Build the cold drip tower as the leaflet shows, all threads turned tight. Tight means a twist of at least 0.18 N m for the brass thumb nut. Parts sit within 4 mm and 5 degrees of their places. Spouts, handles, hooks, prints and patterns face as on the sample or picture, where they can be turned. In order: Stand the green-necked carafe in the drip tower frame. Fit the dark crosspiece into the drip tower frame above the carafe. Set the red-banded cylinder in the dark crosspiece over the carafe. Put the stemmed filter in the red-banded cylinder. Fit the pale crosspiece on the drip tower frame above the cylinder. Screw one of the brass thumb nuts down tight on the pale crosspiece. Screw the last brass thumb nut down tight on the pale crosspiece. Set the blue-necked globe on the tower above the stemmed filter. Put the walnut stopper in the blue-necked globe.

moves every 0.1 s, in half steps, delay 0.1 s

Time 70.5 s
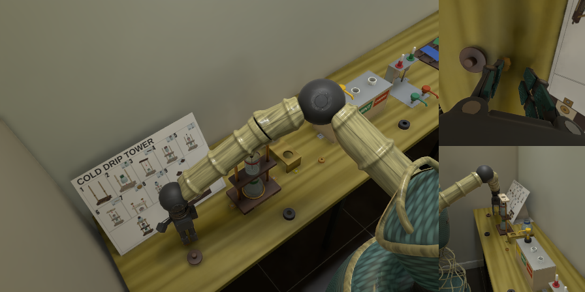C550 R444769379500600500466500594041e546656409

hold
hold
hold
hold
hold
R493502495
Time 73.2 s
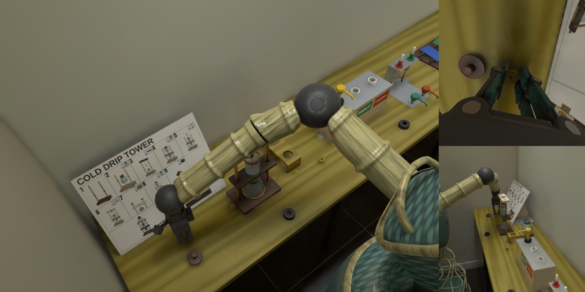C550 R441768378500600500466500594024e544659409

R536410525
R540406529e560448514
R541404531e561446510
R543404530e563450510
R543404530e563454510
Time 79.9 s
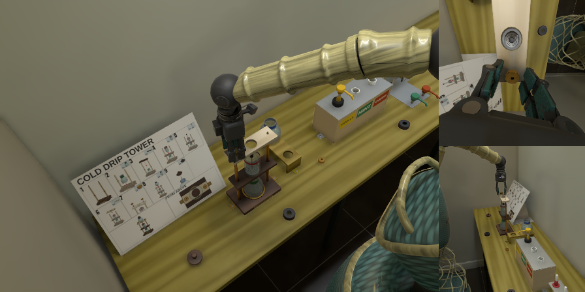C550 R488702412500600500530500405043e592597374

R500500500502456500500e531522565
R503500504500422500500
R503500505500404500500
R500500500500398500500
R497500496500396500500
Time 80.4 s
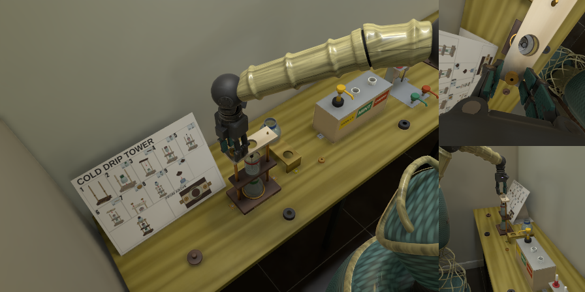C550 R489702413500600501578501438043e599603389

R500500500500396500500
R500500500500396500500
R499500496500394498500
R497500496500394498500e512548559
R498502500500396500500
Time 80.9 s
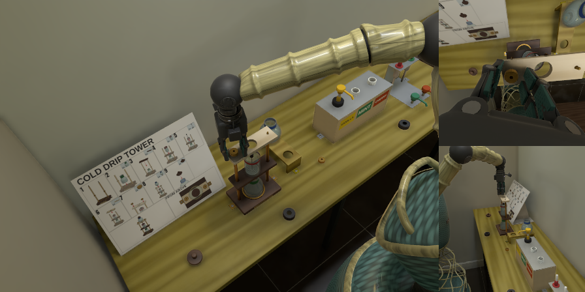C550 R488702412500600501595500531043e605616409

R500500500500396500500
R502500498500396500500
R500500498498396500500
R500500498498396500500
R500500500500400500500e499532525
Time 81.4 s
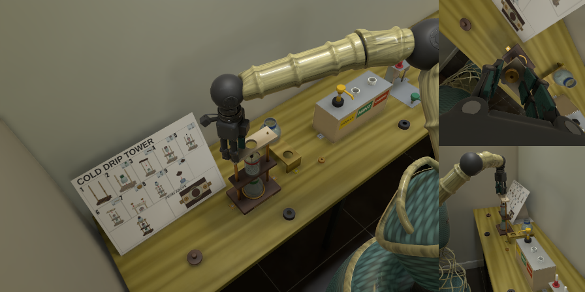C550 R488701412499600500528500596043e607630423

R500500498500406500500
R499498496500406500500
R500502500500400500500
R500502502500396500500
R498498498500394500500
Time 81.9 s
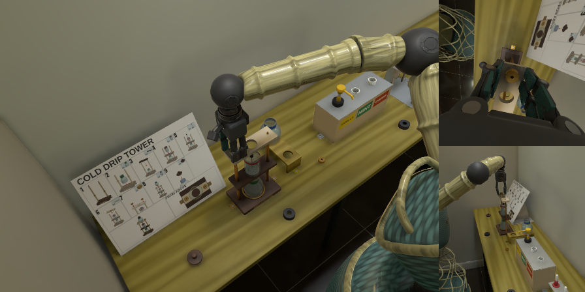C550 R489702413499600500441500580043e607641431

R497498496500396500500
R500500498502396500500
R500500500502394500500
R500500498500394500500
R500500498500396500500
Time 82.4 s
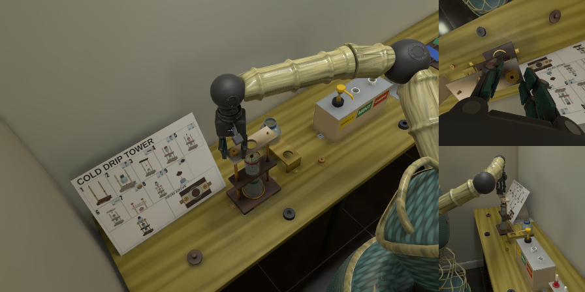C550 R489701412499600501400499495043e605653438

R500500500500396500500
R500500500500396500500
R498500498500396500500
R500500498502422500500
R500500500502464500500
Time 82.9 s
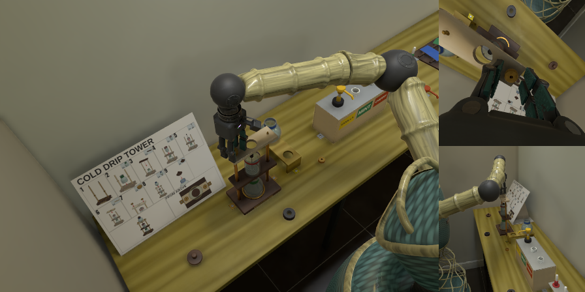C550 R488701412499600500446500416043e603665443

hold
hold
R500500500500500498473
R500500498
hold
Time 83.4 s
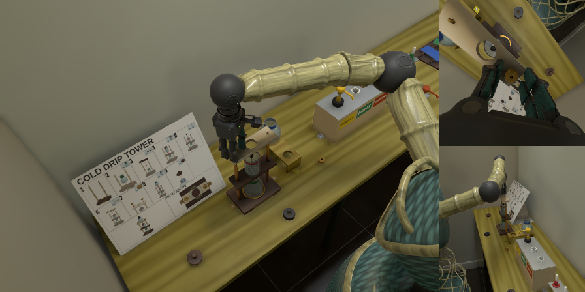C550 R489701413500600500453501412036e602666443

hold
R500500498
R500500498500528500500
R500500498500572500500
R500500498500602500490
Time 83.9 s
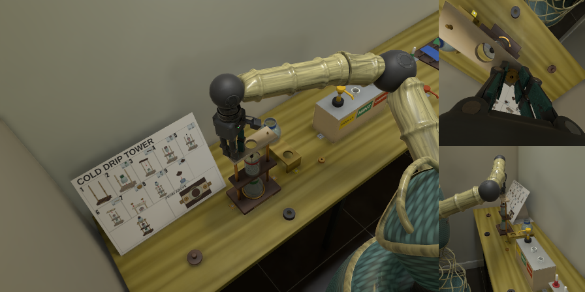C550 R489701413500600501440501420023e602665443

R500502498500608500500
R500502498500608500500
R500502498500610500500
R500502498500610500500e509460482
R500502498500610500500
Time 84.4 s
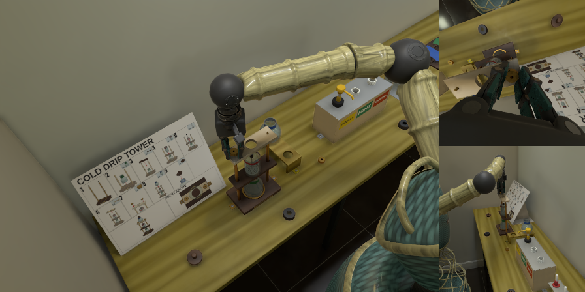C550 R488701413500600500400500508023e605653438

R500502500500608500500
R500502500500608500500
R500502500500610500500
R500502500500610500500
R500502500500610500500
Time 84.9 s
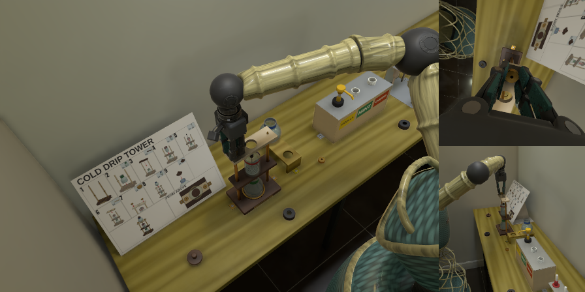C550 R488701412500600500454500589023e607641431

R500504500500608500500
R500504500500608500500
R500504500500610498500
R500504500500610498500
R500504500500608498500
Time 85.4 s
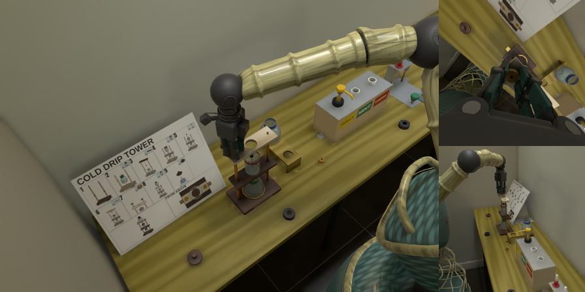C550 R488701412499600500552500585023e607626420

R500504500500608500500
R500504502500610500500
R500504502500610500500
R500504502500608500500
R500504502500608500500
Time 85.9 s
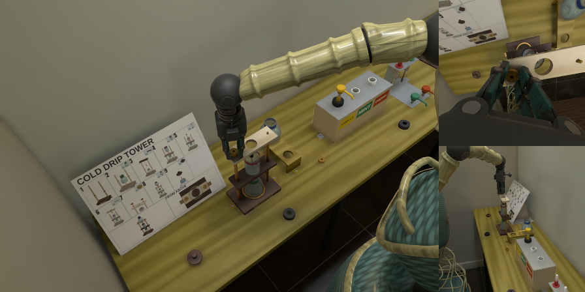C550 R488701412500600500600500501023e604612405

R500504502500610500500
R501504504500610500500e467456415
R501504504500608500500
R501504504502580500500
R501504504502538498500
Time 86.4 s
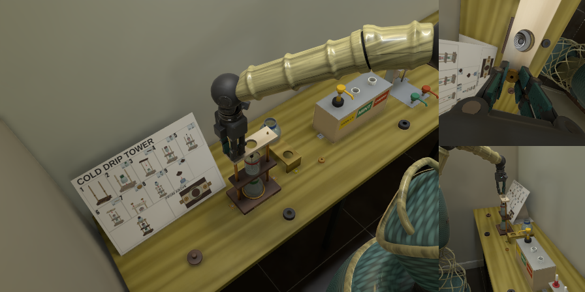C550 R488701412499600500556500417023e597601384

hold
hold
R500500502500500500500
hold
hold
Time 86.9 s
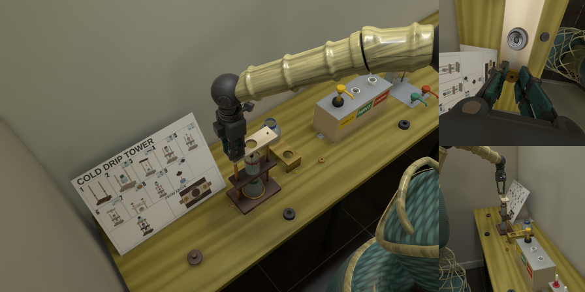C550 R488701412499600500547500412023e596599380

hold
R500500500500500500500
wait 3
R500500500500500500500
hold
hold
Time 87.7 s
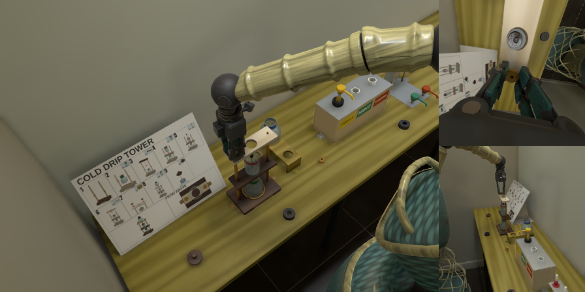C550 R488701412499600500546500411023e596599380

hold
hold
R500500500500498500520
hold
hold
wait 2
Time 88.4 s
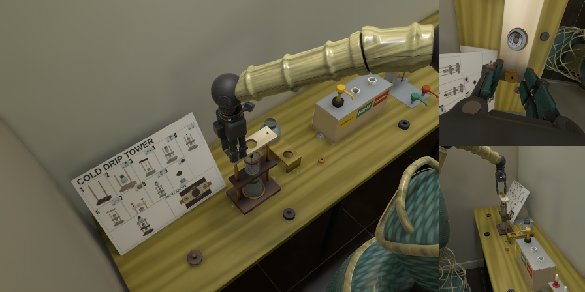C550 R489701412499600500546500411043e596599380

hold
R500500500502472498500
R500502502502430498500
R501504504500402500500
R501504504500392500500
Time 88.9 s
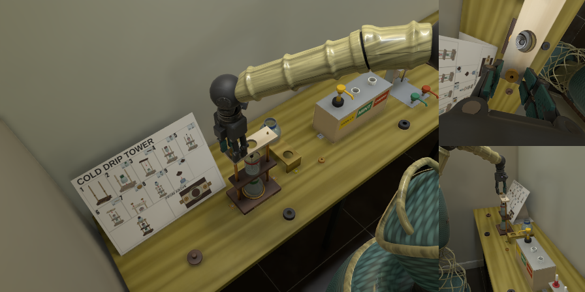C550 R488702412500600501573500432043e597601385

R500502500500390500500e526544576
R497500496500390500500
R500500498500390500500
R502500500500390500500
R500500500500390500500
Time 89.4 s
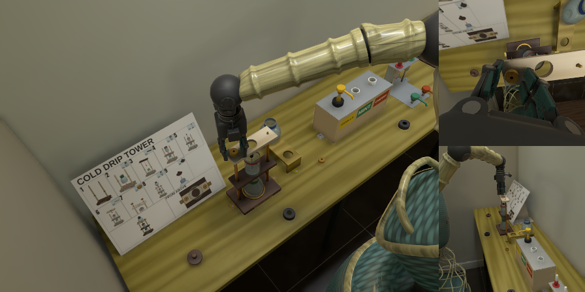C550 R488702412500600501596500527043e604614406

R497500496500390500500
R498502498500390500500
R500502500500390498500
R500500500500390498500
R500500498500388500500e502550540
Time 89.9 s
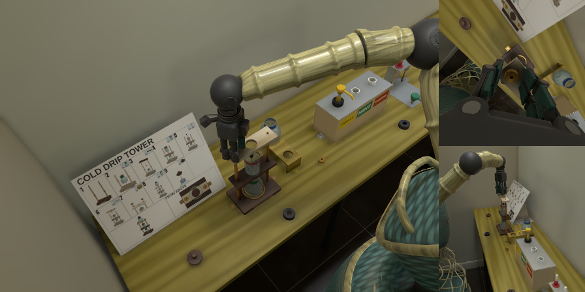C550 R488702413500600501527499596043e607629422

R500500498500388500500
R500500498500390500500
R500500500500390500500
R500502500500390500500
R500500498500390498500
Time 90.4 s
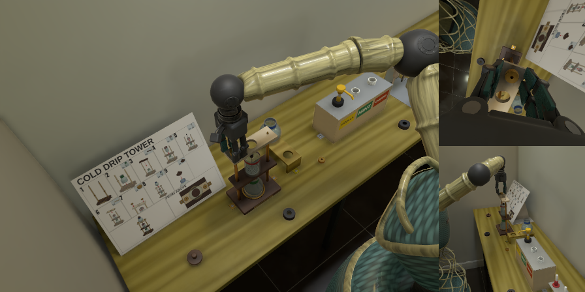C550 R489702413499600501430499572043e607643433

R500500498500390498500
R498500498500390500500
R500502498500390500500
R500500498500390500500
R500500498500392500500
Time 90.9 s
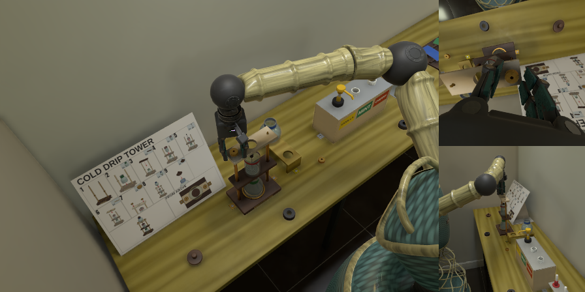C550 R489702412500600500403500478043e605656440

R500500500500394500500
R500500500500394500500
R500500498500408500500
R498502498502448500500
hold
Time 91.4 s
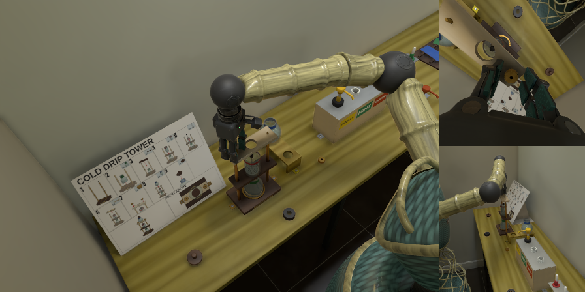C550 R488702412499600500457500410043e602667444

R500500500500498500500
hold
hold
R500500498500500500472
hold
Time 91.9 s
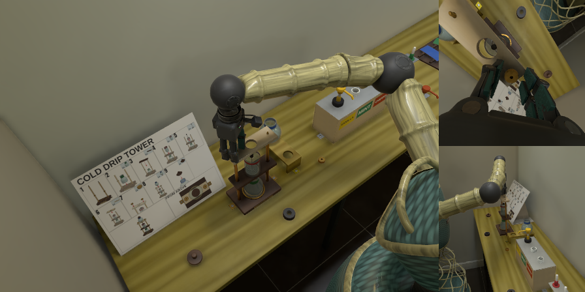C550 R488702412499600500460500408043e602667444

R500500500
hold
R500500498500514500500
R500500498500552500500
R500500498500588500490
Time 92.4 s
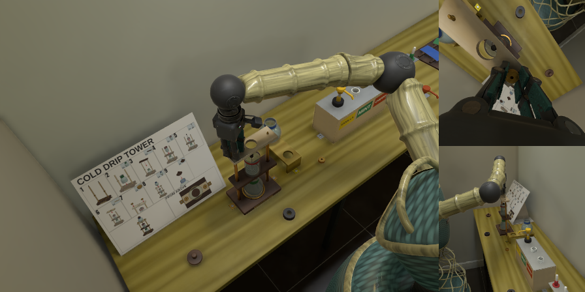C550 R488702413500600501452500412022e602667444

R500500498500604500500
R500500498498606500500e507464486
R500500498498608500500
R500500498498610500500
R500500498498610500500
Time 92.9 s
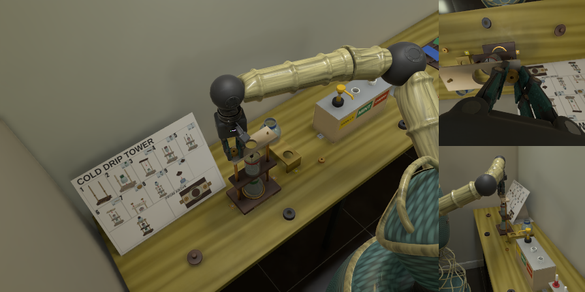C550 R488702413500600501401500490022e604657440

R500500498498610500500
R500500498500610500500
R500500498500610500500
R500500498500610500500e507456472
R500500500500610500500
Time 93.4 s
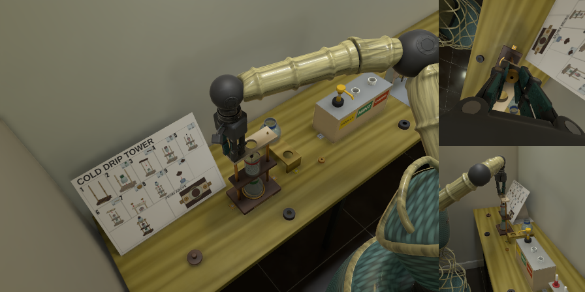C550 R488702412500600501440500580022e606643433

R500500500500612500500
R500500500500612500500
R500500500500610500500
R500500500500610500500
R500500500500610500500
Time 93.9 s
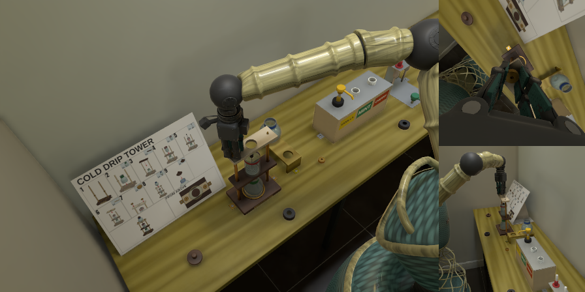C550 R488702412500600500538500593022e607630423

R500500500500610500500
R500500500500612500500
R500500502500612500500
R500500502500610500500
R500500502500610500500
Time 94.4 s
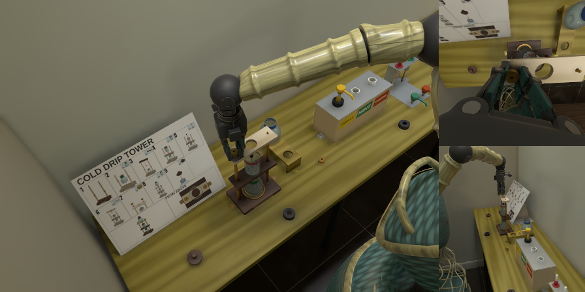C550 R488702412500600500599500515022e605616409

R500498502500610500500
R500498502502610500500
R501498504502610500500
R501498504502604500500e467460415
R501498504502564500500
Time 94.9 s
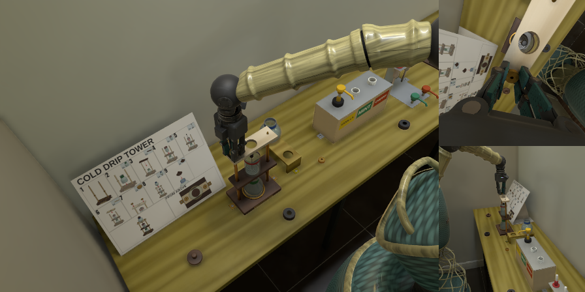C550 R488702412500600500564500423022e599603389

R501498504502522500500
hold
R501498504502500500500
hold
R500500500500500500500
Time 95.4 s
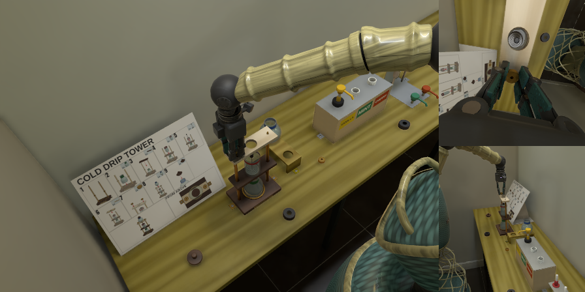C550 R488702412500600500548500412022e596600382

hold
hold
hold
R500500500500500500500
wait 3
R500500500500500500521
hold
hold
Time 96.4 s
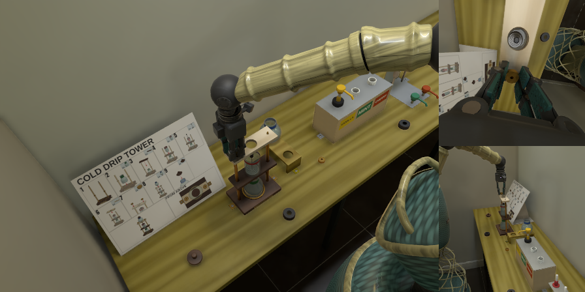C550 R488702412500600500547500412032e596600382

hold
hold
R500500500502468500500
R500498502502424500500
R501498504500396500500
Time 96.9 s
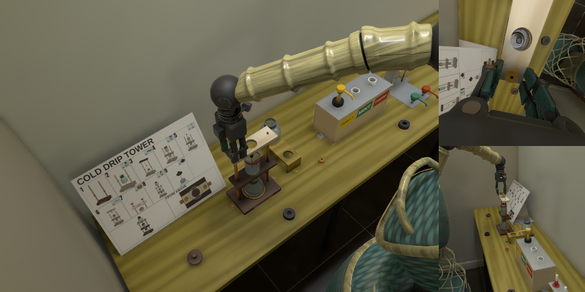C550 R488702412500600501561501421043e597601384

R500500502500390500500
R500502498500390500500e523546575
R499500496500388498500
R500500498500388500500
R500502500500390500500
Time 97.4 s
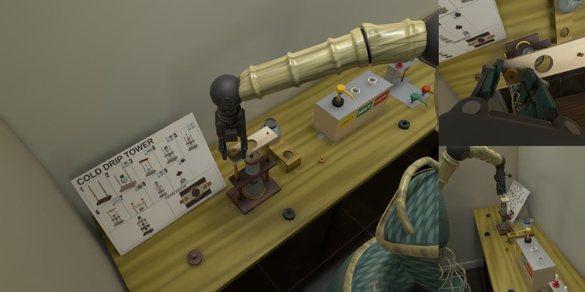C550 R488702412500600501599500512043e604612405

R500500500500390500500
R500500498500390500500
R500502498500390500500
R500502500500390500500
R500500500500388500500
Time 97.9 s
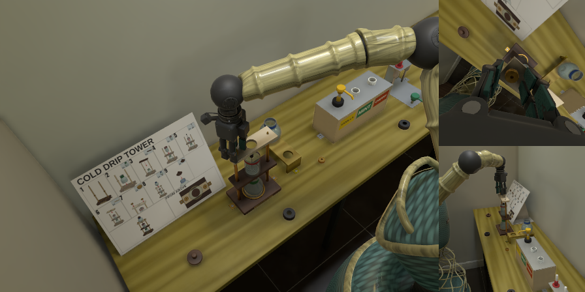C550 R488702412499600501541500591043e607628421

R498500498500388498500
R498500498500390498500
R500500498500390500500
R502500498500390500500
R502500500500390500500
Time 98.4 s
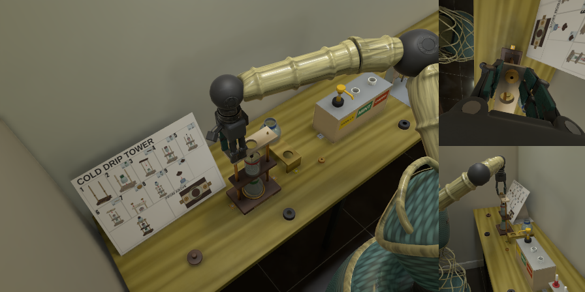C550 R489702412500600501442499582043e607643432

R498502500500390500500
R498502498500388500500
R500500498500390500500
R500500498500392500500
R500500498500394500500
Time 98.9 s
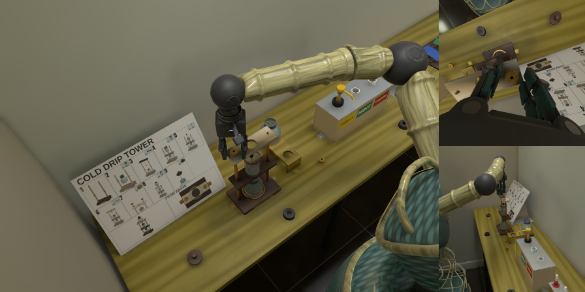C550 R489702412499600500400499493043e605656440

R500500498500394500500
R500500500502394500500
R500500500502396500500
R498500500500412500500
R500500498500452500500
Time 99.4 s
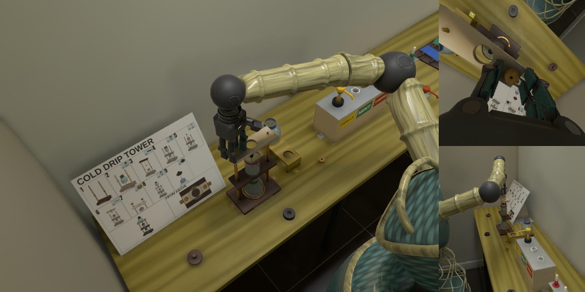C550 R488702412499600500450500414043e602666444

hold
R500498498500498500500
hold
hold
R500500500500500500472
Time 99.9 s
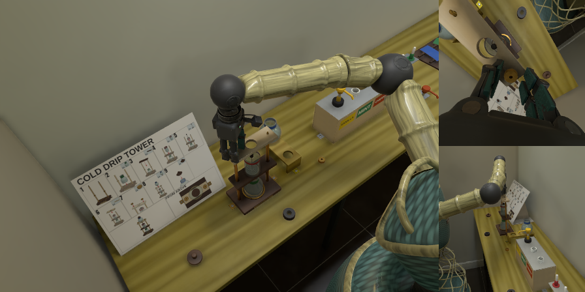C550 R488702412499600500462500408043e601669444

hold
hold
hold
hold
hold
R500500498500516500500
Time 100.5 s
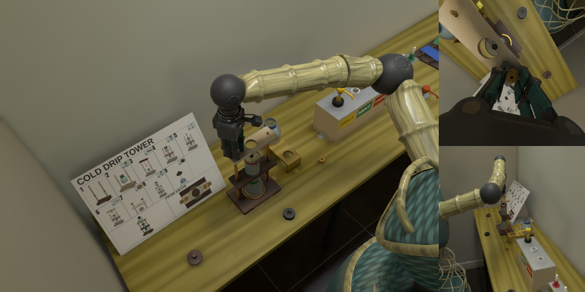C550 R489702413499600500462500408022e601669444

R500500498500558500490
R500500498500592498500
R500500498500604498500
R500500498500606500500
R500500498500604500500e507464484
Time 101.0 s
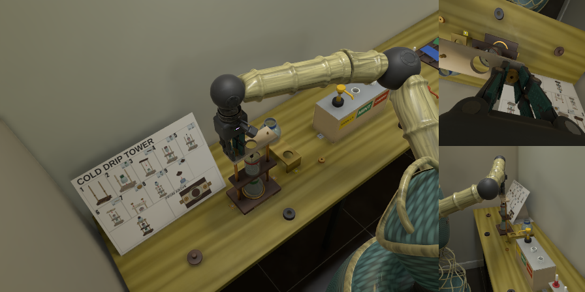C550 R488702413499600500413500452022e603662442

R500500498500606498500
R500500498500608500500
R500500498500610500500
R500502498500610500500
R500502498500610500500
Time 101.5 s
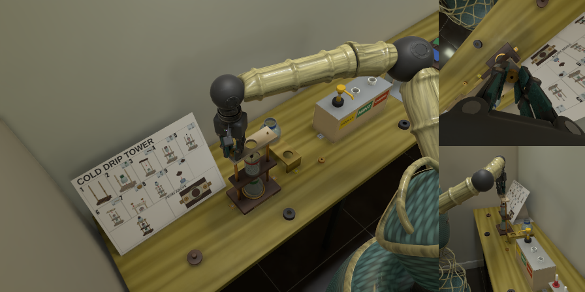C550 R488702413500600501412499548022e606650437

R500502498500612500500
R500502500500612500500
R500502500498610500500
R500502500498610500500
R500502500500612500500
